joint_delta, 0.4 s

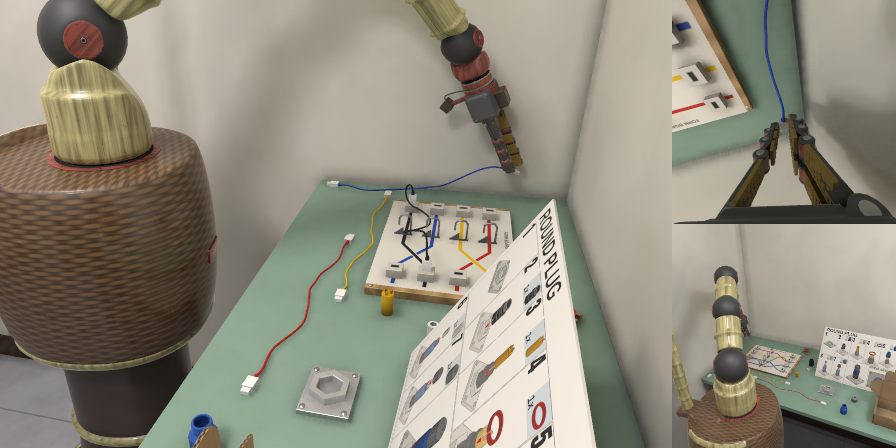R joints -24 47 13 76 -33 21 75, 794 286 104, 46 -1 -89, 34 93 16, 15. Torso joints 254. Camera 468 -887 531, -4 89 -45, 100 4 0

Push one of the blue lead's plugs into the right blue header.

R507437452533716670429485
